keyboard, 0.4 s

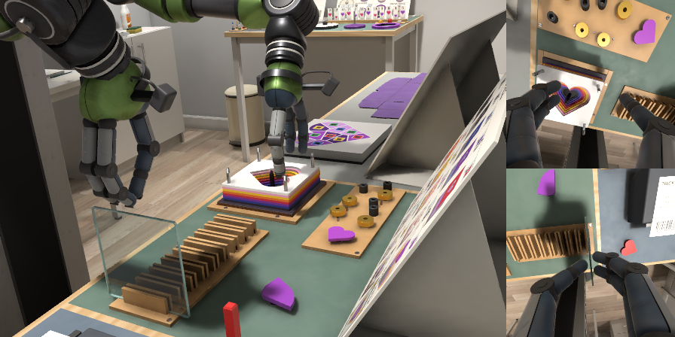R -168 248 608, -3 100 -6, -49 -7 -87, 7, tips 0 -13 145, 12 11 147, -12 11 147. L 31 315 866, 0 100 1, -32 1 -95, 86, tips 0 52 146, 12 -50 146, -12 -52 147. Base. Camera 414, -3 36 93, 100 8 0

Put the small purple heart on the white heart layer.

R> x1 L> d25 f4 s48 q7 x36 thumb 0 -14 0 index 0 14 0 middle 0 14 0
